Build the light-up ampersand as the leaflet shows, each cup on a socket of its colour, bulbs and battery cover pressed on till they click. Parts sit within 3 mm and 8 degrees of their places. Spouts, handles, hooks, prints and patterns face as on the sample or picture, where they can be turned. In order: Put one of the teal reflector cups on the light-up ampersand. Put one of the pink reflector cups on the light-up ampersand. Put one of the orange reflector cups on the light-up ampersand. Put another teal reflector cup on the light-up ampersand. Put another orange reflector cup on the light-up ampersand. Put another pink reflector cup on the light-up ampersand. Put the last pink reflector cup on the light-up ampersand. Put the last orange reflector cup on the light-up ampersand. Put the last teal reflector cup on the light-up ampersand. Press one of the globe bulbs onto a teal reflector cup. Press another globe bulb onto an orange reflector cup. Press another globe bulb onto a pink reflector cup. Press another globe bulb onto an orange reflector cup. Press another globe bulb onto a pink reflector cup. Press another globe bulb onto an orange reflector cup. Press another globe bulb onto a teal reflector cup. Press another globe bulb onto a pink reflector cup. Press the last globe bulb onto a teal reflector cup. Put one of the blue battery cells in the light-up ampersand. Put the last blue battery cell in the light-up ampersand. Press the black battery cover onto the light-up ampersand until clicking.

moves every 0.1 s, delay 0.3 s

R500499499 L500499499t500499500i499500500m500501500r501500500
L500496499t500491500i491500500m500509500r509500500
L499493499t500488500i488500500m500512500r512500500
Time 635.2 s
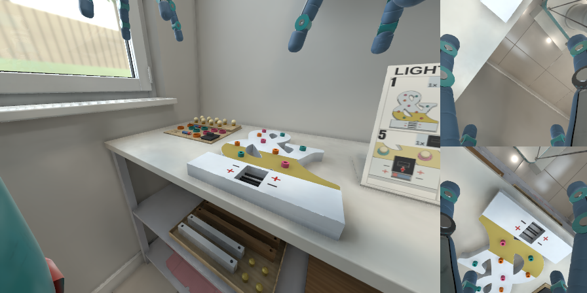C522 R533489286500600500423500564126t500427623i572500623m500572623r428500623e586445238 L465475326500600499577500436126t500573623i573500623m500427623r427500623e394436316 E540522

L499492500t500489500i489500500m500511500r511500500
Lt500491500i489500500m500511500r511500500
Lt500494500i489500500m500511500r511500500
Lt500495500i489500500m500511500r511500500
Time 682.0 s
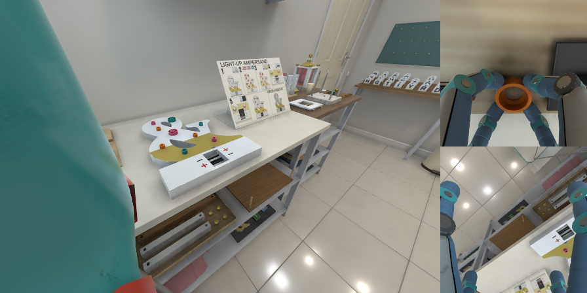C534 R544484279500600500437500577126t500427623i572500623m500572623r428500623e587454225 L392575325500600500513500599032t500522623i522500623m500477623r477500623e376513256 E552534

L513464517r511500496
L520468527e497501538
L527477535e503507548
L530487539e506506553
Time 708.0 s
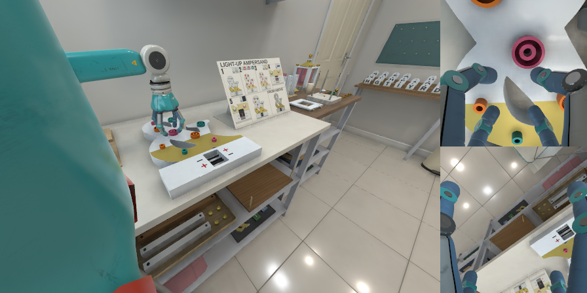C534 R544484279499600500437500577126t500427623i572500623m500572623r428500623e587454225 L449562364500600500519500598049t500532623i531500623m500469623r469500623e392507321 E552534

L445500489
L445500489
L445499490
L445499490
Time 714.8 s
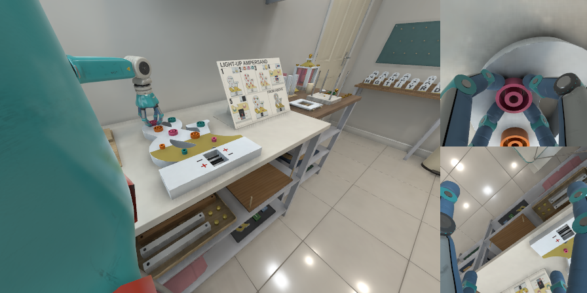C534 R544484279499600500437500577126t500427623i572500623m500572623r428500623e587454225 L422570395497600503513497599031t500522622i521500622m500477622r477500622e398507327 E552534

L499485498t500506500i507500500m500494500r493500500
L493483491t500506500i507500500r495500500
L484484482m500495500e479494484
L474489472499500500500m500497501r498500501e473496475
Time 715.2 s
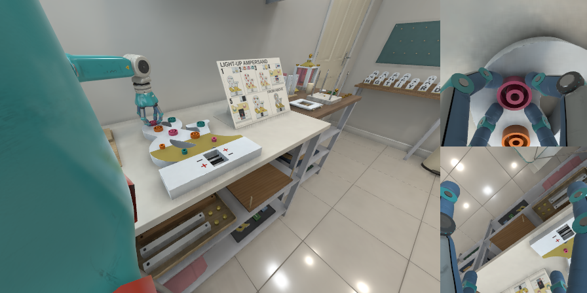C534 R544484279499600500437500577126t500427623i572500623m500572623r428500623e587454225 L422568395497600503513497599038t500525623i525500623m500474622r474500622e397507326 E552534

L469494466
L467497463499500499500t500501501
L466498463498500499500i501500500
L466499463
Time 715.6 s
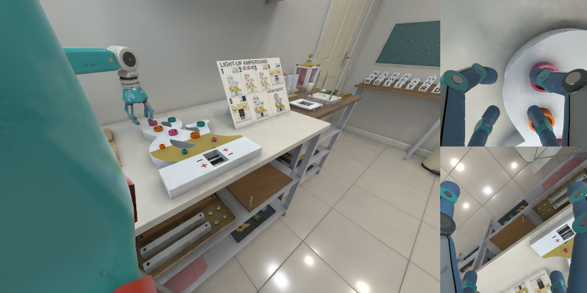C534 R544484279499600500437500577126t500427623i572500623m500572623r428500623e587454225 L414563386497600503513497599048t500531623i531500623m500469623r469500623e389504320 E552534

L467501464499500499500
L469502466499500499500
L473502471498501499500e488499470
L480504479
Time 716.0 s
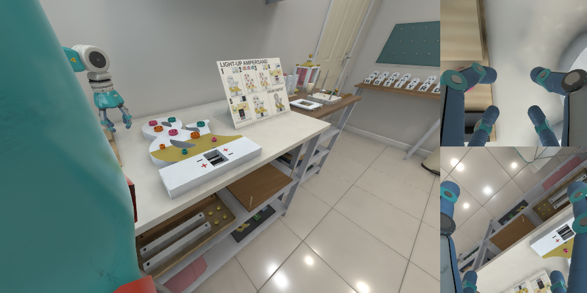C534 R544484279499600500437500577126t500427623i572500623m500572623r428500623e587454225 L399562370498600502512499599050t500532624i532500623m500468623r468500623e377501304 E552534

L486506486
L493504493
hold
hold
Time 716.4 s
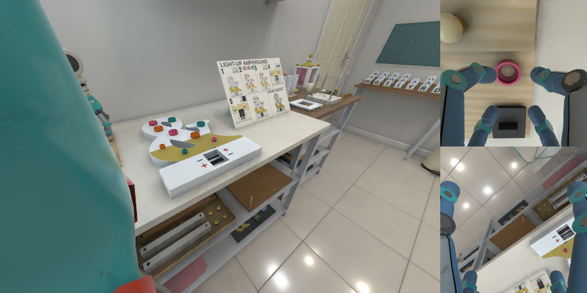C534 R544484279499600500437500577126t500427623i572500623m500572623r428500623e587454225 L389564359500600500513500599050t500532624i532500623m500468623r468500623e371500291 E552534

L500499500
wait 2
L500508501t500496500i496500501m500504500r504500500
L500517502
L499520501t500498499i499500500m500502499r502500499
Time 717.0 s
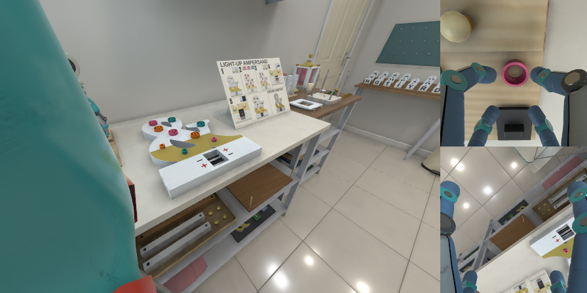C534 R544484279500600500437500577126t500427623i572500623m500572623r428500623e587454225 L388565357499600500513500599050t500532624i532500623m500468623r468500623e371500289 E552534

L499519500t500494498i493500498m500508498r508500498
L500515500t500499500i498500500m500501500r501500500
L500510500i499500500
L500505500m500498501r498500501
